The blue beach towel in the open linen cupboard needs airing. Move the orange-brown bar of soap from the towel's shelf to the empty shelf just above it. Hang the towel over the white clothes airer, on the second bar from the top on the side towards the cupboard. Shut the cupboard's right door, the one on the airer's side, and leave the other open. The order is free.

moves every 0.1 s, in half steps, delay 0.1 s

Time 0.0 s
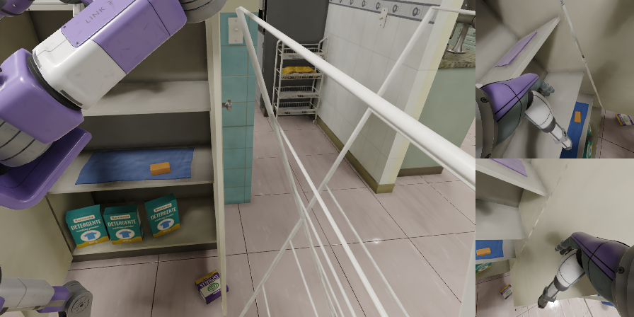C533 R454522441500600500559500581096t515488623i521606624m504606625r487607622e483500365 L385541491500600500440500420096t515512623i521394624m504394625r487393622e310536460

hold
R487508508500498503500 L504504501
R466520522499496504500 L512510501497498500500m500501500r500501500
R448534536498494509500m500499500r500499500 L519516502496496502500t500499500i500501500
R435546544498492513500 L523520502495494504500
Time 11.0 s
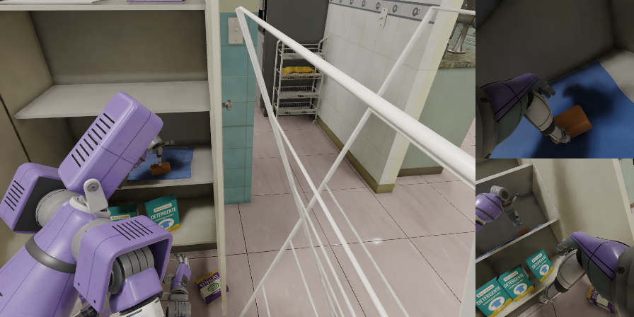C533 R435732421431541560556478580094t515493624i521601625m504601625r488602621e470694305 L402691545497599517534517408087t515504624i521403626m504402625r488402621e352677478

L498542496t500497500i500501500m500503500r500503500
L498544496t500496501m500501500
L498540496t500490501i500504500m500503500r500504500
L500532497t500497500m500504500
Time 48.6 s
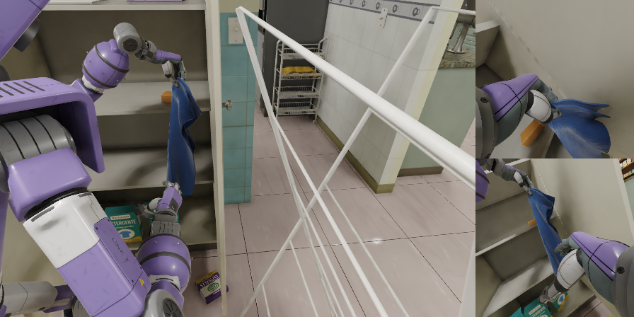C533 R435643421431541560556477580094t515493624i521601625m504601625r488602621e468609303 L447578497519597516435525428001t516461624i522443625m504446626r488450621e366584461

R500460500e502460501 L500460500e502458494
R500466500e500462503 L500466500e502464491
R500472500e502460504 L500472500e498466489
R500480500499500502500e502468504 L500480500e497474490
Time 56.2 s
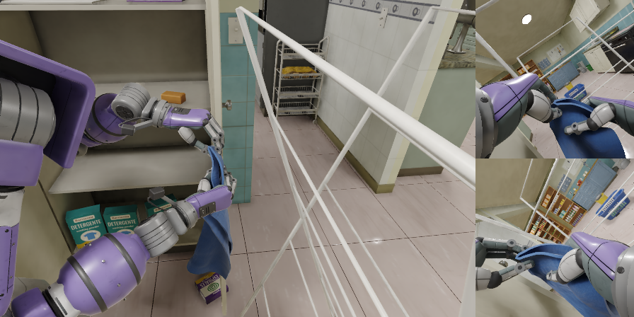C533 R490603396508492599600500492007t515531626i521552626m504553627r488549622e411607297 L486589397553584495416554509000t518460624i522443625m504446626r488451621e381598429

Rt501519495i499490497m500495497
Rt502531488i498483493m501492495
Rt504541481i497478489m501488493
hold
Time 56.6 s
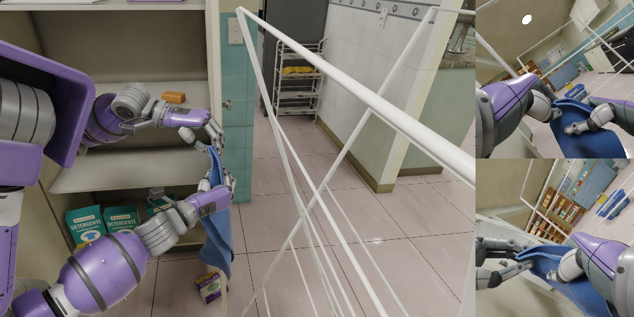C533 R490603396508492599600500492004t515533626i520551626m504553626r488548622e411607297 L486589397553584495416554509000t517460624i522443625m504446626r488451621e381598429

Ri499479490
hold
hold
Ri497478489
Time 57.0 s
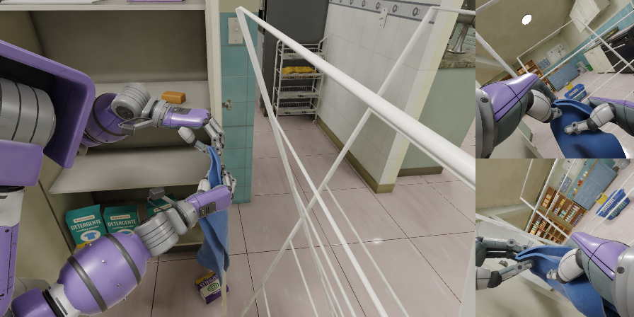C533 R490604396508492599600500492004t516533625i522550626m503553626r488548622e411607296 L486589397553584495416554509000t518460624i522443625m504446626r488451621e381598429

Lt502471485i498516493m501511494r499499500
Lt500485493i498507497m500503497r499493501
Lt498504499i498496500m500493499r500487501
Lt497512500i499491500m500489499r501489500
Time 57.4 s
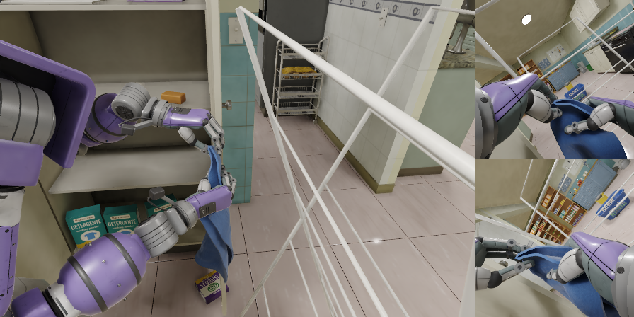C533 R490603396508492599600500492003t516533625i521550626m503553626r488548622e411607296 L486589397553584495416554509001t517460624i522442625m504444626r487447622e381598429

Lt498514501i500491500m500490499r500489500
hold
Lt500504501i500499501m500498500r500496500
Lt500500501m500501500
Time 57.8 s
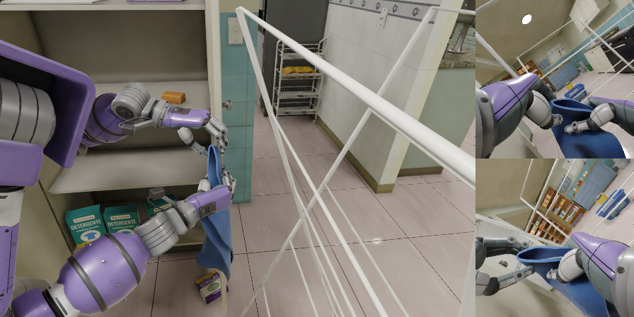C533 R490604396508492599600500492003t515533625i521550626m503552626r488548622e411607297 L486589397553584495416554509025t515473624i521433625m504433625r487434622e381598429

L494494501t500504500i500496500m500496500r500495500
L484480505500500497500t500506499i500494499m500494500r500493500
R500500500 L468472516499498494500
L455474531499496492500t500503500i500497500
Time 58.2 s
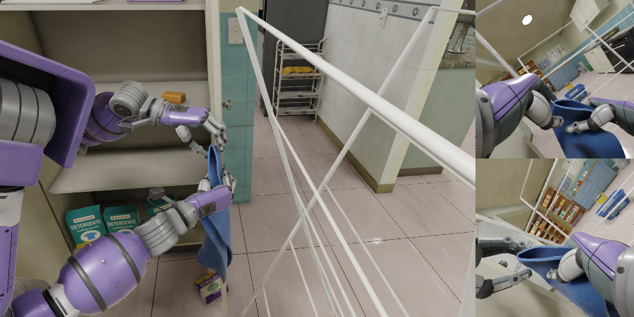C533 R490603396508492599600500492003t516533625i521550626m503552626r488548622e411607297 L484586398555584495417555509033t515477624i521429625m504429625r488428622e378599431

R500490500501500496500 L449484542497494490500
R501468498500498487500 L451490546499492492500
R505444496500494480500 L460496540499494494500
R509426494500492473500 L469498535500494497500
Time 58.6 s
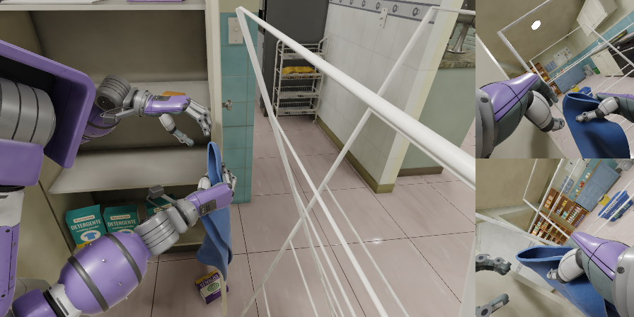C533 R490599396506492600600494494003t516533625i521550626m503552626r488548622e415607294 L473583407560580497420560504037t515479624i521427625m504428625r488427622e367601435

R515416494500492470500 L479500524498496499500
R520414493497494470500 L492500511
R526414492496494472500
R532416491495494474500
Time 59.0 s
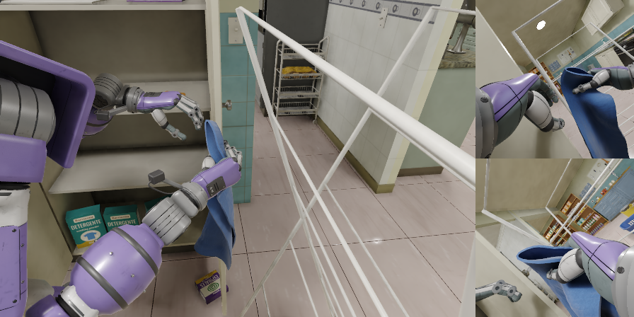C533 R493581395499494600596472499003t516533625i521550626m503552626r488548622e427605290 L470583411561579497421561502037t515479624i521427625m504428625r488427622e363601436

R540420490494496475500
R546424489492498477500
R552430487489498482500
R561434485486500485500
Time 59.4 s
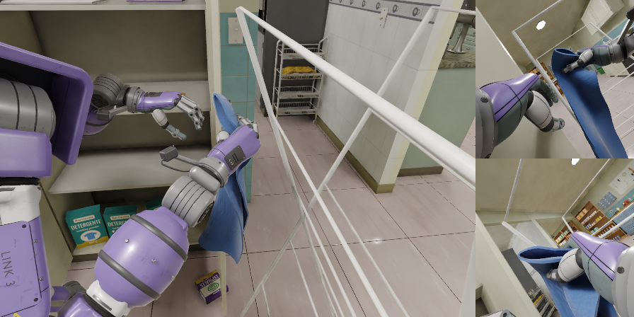C533 R502563392495500600589455505003t516533625i521550626m503552626r488548622e443601288 L470583411561579497421561502037t515479624i521427625m504428625r488427622e363601436

R566444485486502489500
R573450482483504492500
R577460480481506498500
R580468480478506503500
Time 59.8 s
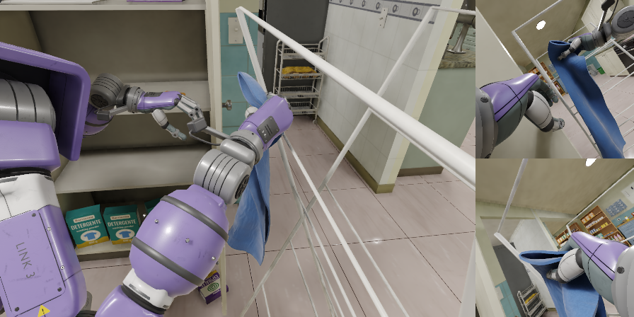C533 R518552388496513599586450510003t517533625i521550626m503552626r488548622e460591286 L470583411561579497421561502037t515479624i521427625m504428625r488427622e363601436

R581480478477508508500 L500500500503504500500t500505500i500495500m500495500r500495500
R585488476476510509500 L503500500505510496500t500507500i500493500m500492500r500493500
R582498474473510512500 L507500500509518494500t500504500i500496500m500496500r500496500
R583506472471512516500 L510502500516526492500t500506500i500495500m500495500r500495500
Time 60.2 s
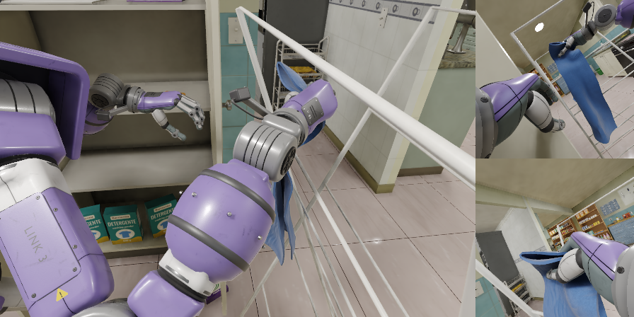C533 R536549383500531595589457514003t517533626i521550626m503551626r488548622e472577284 L470583411562578496422562508047t515484624i521422625m504422625r488422622e362599439

R578518473471512518500 L511504498519530492500t500503500
R570526470472510521500 L511504498519528492500t500506500i500494500m500495500r500494500
R560532470472508521500 L514506498520526493500t500503500i500497500m500497500r500497500
R554538468469508522500 L515510496525524494500t500505500i500496500m500495500r500495500e508448543
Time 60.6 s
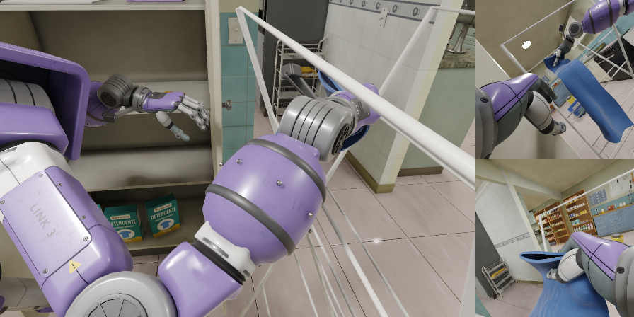C533 R552554376500551586596475514003t516533626i521550626m503551626r488548622e479565284 L473583410566575494431564533057t515489624i521417625m504417625r488416622e361590449

R547546467469508522500 L517516498528520496500i500497500e512452534
R535554466472506521500 L518520499531516495500t500505500i500495500m500495500r500496500
R520560463473502522500 L518522496532510497500r500497500
R508566459472498524500 L518526496534504498500t500504500i500496500m500496500r500496500
